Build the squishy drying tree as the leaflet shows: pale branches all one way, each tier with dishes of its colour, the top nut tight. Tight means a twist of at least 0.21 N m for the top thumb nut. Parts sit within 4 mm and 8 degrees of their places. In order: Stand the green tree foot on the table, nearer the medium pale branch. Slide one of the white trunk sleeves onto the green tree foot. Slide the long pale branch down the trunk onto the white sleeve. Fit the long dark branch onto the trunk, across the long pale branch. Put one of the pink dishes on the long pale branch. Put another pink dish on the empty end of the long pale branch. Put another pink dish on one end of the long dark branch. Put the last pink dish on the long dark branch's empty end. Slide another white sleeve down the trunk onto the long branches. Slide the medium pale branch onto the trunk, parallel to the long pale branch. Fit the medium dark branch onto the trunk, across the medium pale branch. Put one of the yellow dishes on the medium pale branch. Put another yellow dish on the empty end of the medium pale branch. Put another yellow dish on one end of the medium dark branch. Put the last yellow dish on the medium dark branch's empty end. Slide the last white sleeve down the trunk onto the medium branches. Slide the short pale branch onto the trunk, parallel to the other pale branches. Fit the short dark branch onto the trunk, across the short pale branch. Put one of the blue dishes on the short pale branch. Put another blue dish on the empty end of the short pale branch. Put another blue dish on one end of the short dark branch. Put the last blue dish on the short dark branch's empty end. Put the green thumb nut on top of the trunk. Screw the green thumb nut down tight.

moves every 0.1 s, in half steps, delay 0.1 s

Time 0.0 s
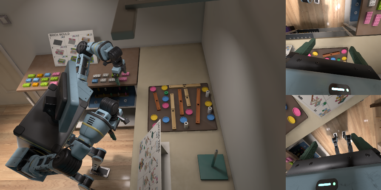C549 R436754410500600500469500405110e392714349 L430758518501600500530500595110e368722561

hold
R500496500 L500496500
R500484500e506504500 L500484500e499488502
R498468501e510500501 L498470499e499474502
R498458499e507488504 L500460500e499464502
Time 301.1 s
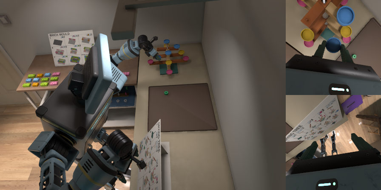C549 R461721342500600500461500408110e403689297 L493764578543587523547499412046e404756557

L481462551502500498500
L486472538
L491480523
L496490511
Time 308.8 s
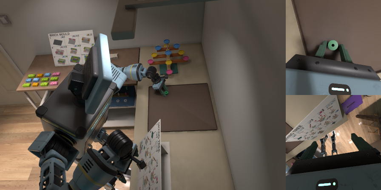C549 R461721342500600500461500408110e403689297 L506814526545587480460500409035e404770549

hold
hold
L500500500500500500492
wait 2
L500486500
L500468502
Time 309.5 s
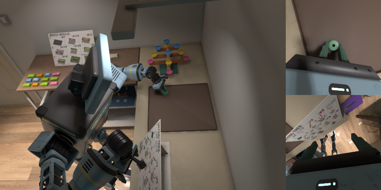C549 R461721342500600500461500408110e403689297 L505814526545587480460500409028e404770549

L498440510500498500500
L496420522500496500500
L492410539500490500500
L488410557500486500500
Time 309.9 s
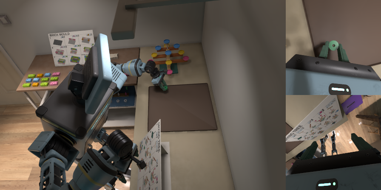C549 R461721342500600500461500408110e403689297 L505800530546587481462500408028e404767552

L488414569500484500500
L486420577500482500500
L487424583500480500500
L489426585502480500500
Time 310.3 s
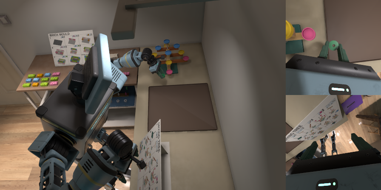C549 R461721342500600500461500408110e403689297 L501781545549586487474500403028e403762554

L490430588502482500500
L492432590500482500500
L493436595500482502500
L497440597502482502500
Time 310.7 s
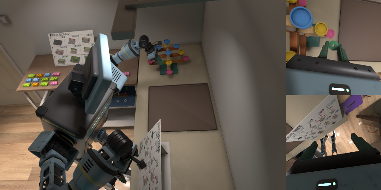C549 R461721342500600500461500408110e403689297 L499765564550586493487499401028e404757557

L505448597502484500500
L511458596502488500500
L517474589502492500500
L521488578
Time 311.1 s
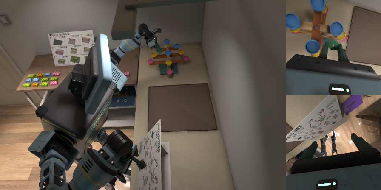C549 R461721342500600500461500408110e403689297 L500755585550587498497499400028e411749561

L521500559
L518508540
L512508523502502500500
L506504511
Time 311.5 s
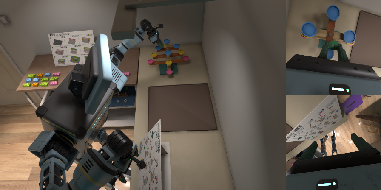C549 R461721342500600500461500408110e403689297 L504755596550587499498500400028e418744563

hold
hold
hold
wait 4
L512500502
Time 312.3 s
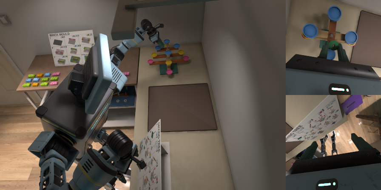C549 R461721342500600500461500408110e403689297 L505755597550587499497500400028e418744563

L523500507
L535500509
L541502510
L533508509
